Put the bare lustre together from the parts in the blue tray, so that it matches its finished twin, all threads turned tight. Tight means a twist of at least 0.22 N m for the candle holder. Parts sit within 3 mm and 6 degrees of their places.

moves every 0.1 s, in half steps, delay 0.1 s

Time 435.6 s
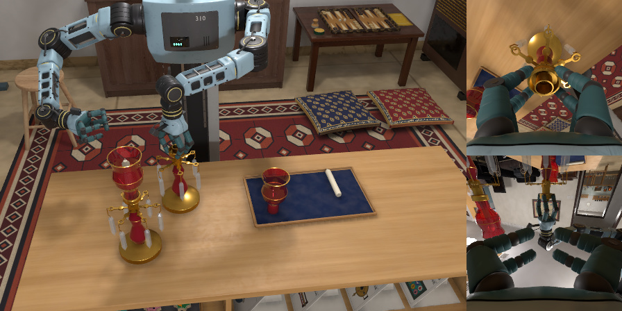C539 R398721552595501470530500595024t519480609i519520609m481520609r481480609e338690638 L455730536501600500423501564030t519523630i519477630m481477630r481523630e516670581

hold
hold
L502500502500482500500
L502500502498468500500
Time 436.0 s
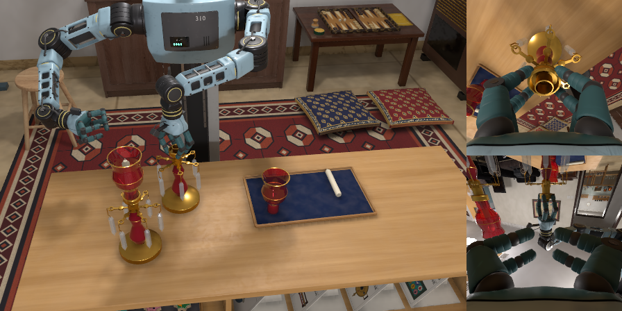C539 R398721552595501470530500595024t519480609i519520609m481520609r481480609e338690638 L455730536501600501421501562030t519523630i519477630m481477630r481523630e516670581

L502500502498470500500
hold
L502500502500490500500
hold
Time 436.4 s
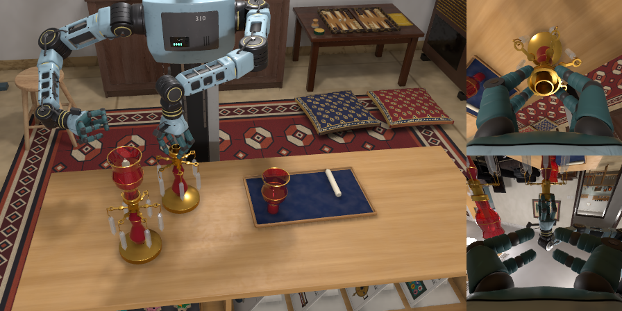C539 R398721552595501470530500595024t519480609i519520609m481520609r481480609e338690638 L455730536501600500414501551030t519522630i519477630m481477630r481523630e516670581

hold
hold
L502500502500520500500t499477491i501536481m501535481r501464481
L502500502500538500500i501536481m501535481r501464481
L502500502500538500500i501536481m501535481r501464481
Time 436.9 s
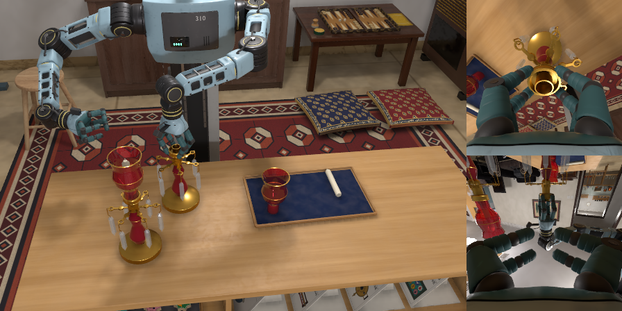C539 R398721552595501470530500595024t519480609i519520609m481520609r481480609e338690638 L455730536501600501414501551030t519522630i519476630m481478630r481523630e516670581

Li501536481m501534482r501464481
Li501536481m501534482r501464481
Li501536481m501534482r501464481
Li502536481m502534482r502464481
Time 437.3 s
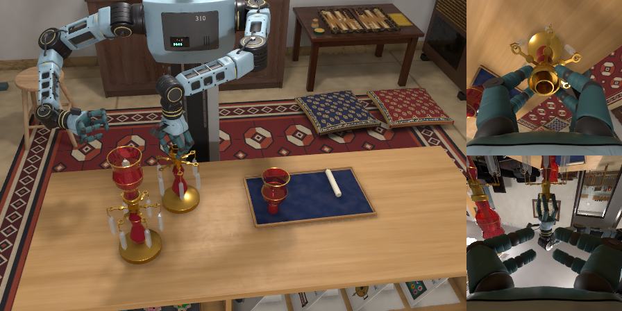C539 R398721552595501470530500595024t519480609i519520609m481520609r481480609e338690638 L455730536501600501423501564030t520522630i519476630m481478630r481523630e516670581

Li502536481m502534482r502464481
L502498502500508500500i502536481m502534482r502464481
L502498502500518500500i502536481m502534482r502464481
L502498502500522500500t498478492i502536481m502534482r502464481
Li502536481m502534482r502464481
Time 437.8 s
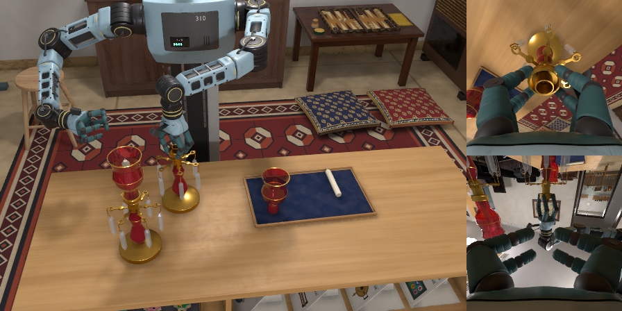C539 R398721552595501470530500595024t519480609i519520609m481520609r481480609e338690638 L455730536501600501425501566030t520522630i519476630m481478630r481523630e516670581

Li502536480m502534482r502464481
Li502536481m502534482r502464481
Li502536481m502533482r502464481
Li502536481m502533482r502464481
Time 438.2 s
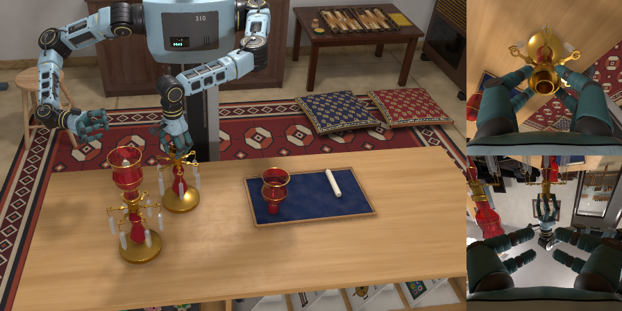C539 R398721552595501470530500595024t519480609i519520609m481520609r481480609e338690638 L455730536501600501429500571031t520523630i519476630m481478630r481523630e516670581

Lt498483494i502529487m502526488r502472487
Lt499494498i501510497m501509497r501490497
Lt500501500i500499500m500499500r500501500
Lt500503500i500497500m500497500r500503500
Lt500505500i500496500m500496500r500504500
Lt499506500i500495500m500493500r500506500
Lt498506501i500495500m500493501r500506500
Lt498503501i500498500r500504500
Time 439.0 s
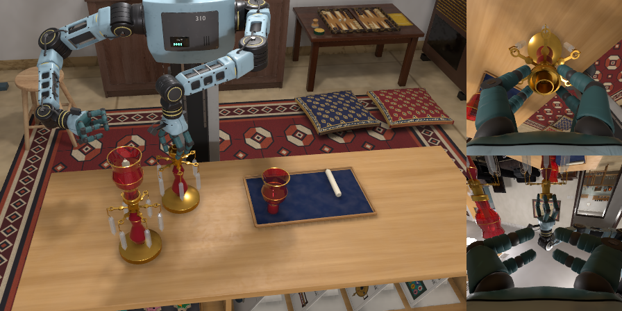C539 R398721552595501470530500595024t519480609i519520609m481520609r481480609e338690638 L455730536501600501430501571040t520528630i519471631m481473630r481528631e516669581

L502498502m500498501r500501501
L502478504
L504454504500500504500
L514430504495496516500
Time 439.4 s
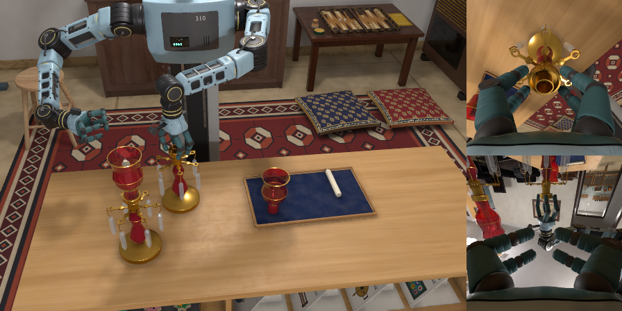C539 R398721552595501470530500595024t519480609i519520609m481520609r481480609e338690638 L455729536502600501430501572046t519531631i519469631m481469631r481531631e516669581

L530418507491492530500
L564430510486486548500
L599452517484482561500t500495501i500504501m500505500r500494500
L633480525484478571500t500495501
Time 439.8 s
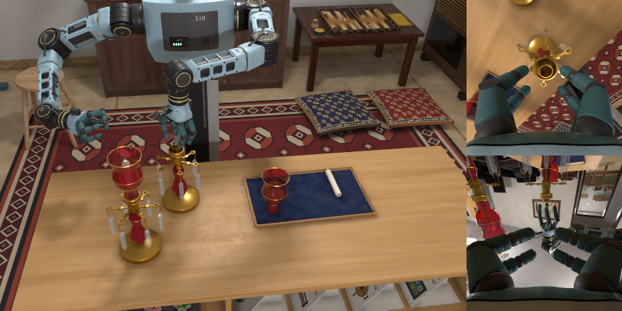C539 R398721552595501470530500595024t519480609i519520609m481520609r481480609e338690638 L458717536489599496428495569045t519531631i519469631m481469631r481531632e528665581

L657500529485476576500t500495500i500505501m500505500r500494500
L671520532492474572500t500496500i500505500m500505500r500496500
L679532532496474564500t500493498i500509498m500509498r500491498
L683542532502474554500t500498500i500503500m500503500r500498500
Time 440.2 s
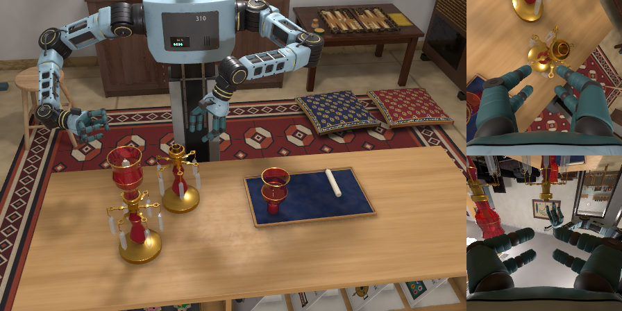C539 R398721552595501470530500595024t519480609i519520609m481520609r481480609e338690638 L479715539453587484427471562035t519525631i519474632m481474631r481525632e564674597

L683550530506474546500
L683556528511474536500
L681560528515476529500i500499500
L679562528517476519500r500501500
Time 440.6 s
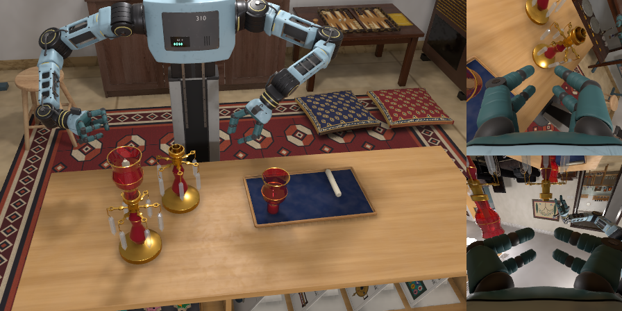C539 R398721553595501470530500595024t519480609i519520609m481520609r481480609e338690638 L507722544434571478430450551029t519523631i519477631m481477631r481522631e582679622

L677564528522478511500
L673566528524478501500
L671570528526478491500
L667574528529478481500
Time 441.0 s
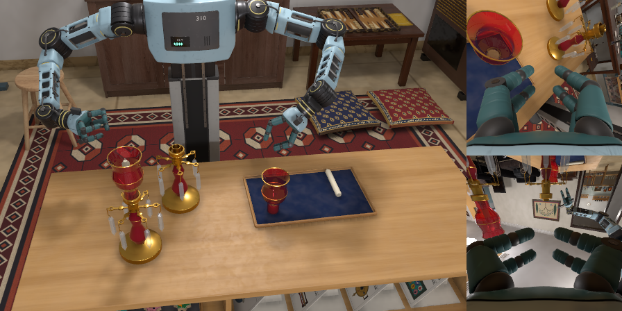C539 R398721553595501470530500595024t519480609i519520609m481520609r481480609e338690638 L535731548431568476429440536030t519523631i519477631m481477631r481523631e586677634

L665578528531476473500
L661582528535474461500e498496490
L655586527536472451500e497500482
L643588523536474439500e493502474
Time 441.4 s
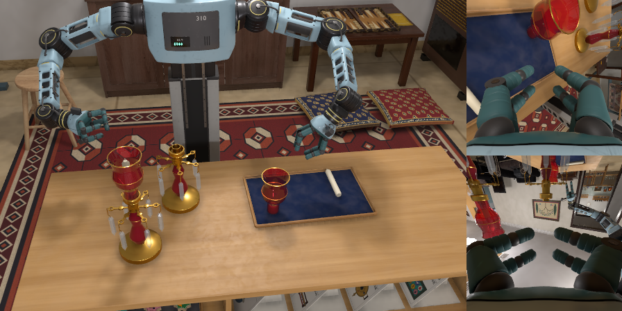C539 R398721553595501470530500595024t519480609i519520609m481520609r481480609e338690638 L562743552442579480419444517030t519523631i519477631m481477631r481523631e587677636

L625590520534474431500e491508470
L602588516532476429500e489510464
L576586511528480431500
L548576506520484443500
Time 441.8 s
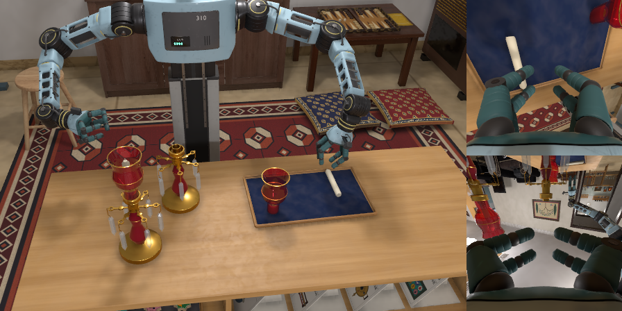C539 R398721553595501470530500595024t519480609i519520609m481520609r481480609e338690638 L583757556472596491404472496030t519523631i519477631m481477631r481523631e585679631

L526566501513490458500
L510546500507494474500
hold
hold
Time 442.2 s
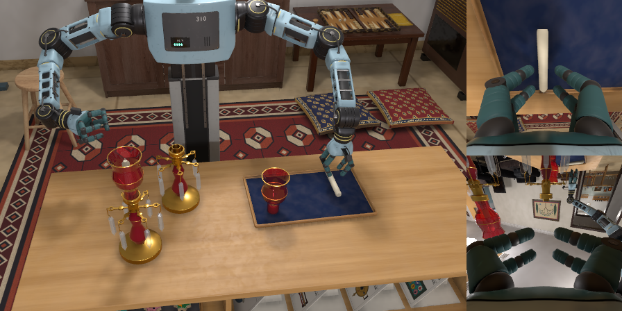C539 R398721552595501470530500595024t519480609i519520609m481520609r481480609e338690638 L590768557497600499401497487030t519523631i519477631m481477631r481523631e583682626

hold
hold
L500502500
L500512502
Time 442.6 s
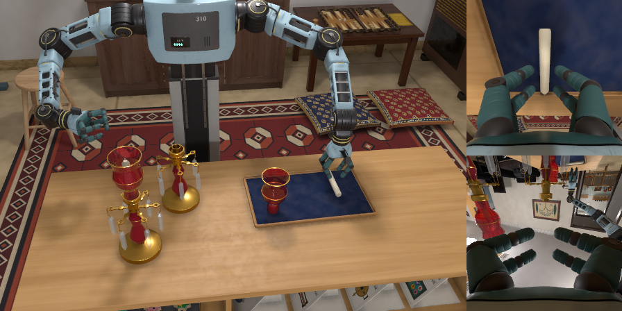C539 R398721553595501470530500595024t519480609i519520609m481520609r481480609e338690638 L590770557500600500401500487030t519523631i519477631m481477631r481523631e583682625

L498528504
L498544504500498500500
L498554504
L498554502
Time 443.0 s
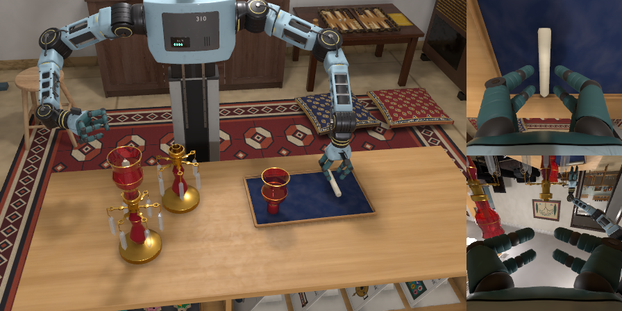C539 R398721553595501470530500595024t519480609i519520609m481520609r481480609e338690638 L590773557500600500401500487030t519523631i519477631m481477631r481523631e582684624

L500546502
L500534502
hold
L500510502
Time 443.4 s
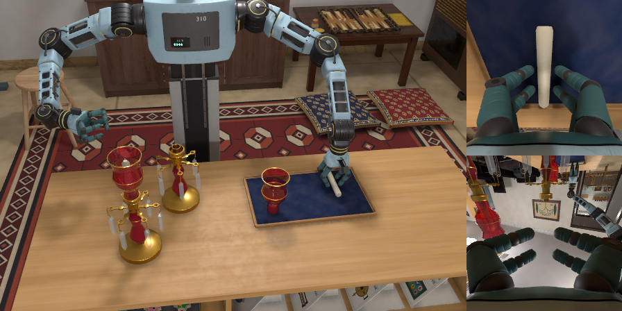C539 R398721552595501470530500595024t519480609i519520609m481520609r481480609e338690638 L590780557500600500401500486030t519523631i519477631m481477631r481523631e580687622

Lt500494500i500505500m500505500r500494500
hold
Li500505500
Lt500494500i500505500m500506500r500494500
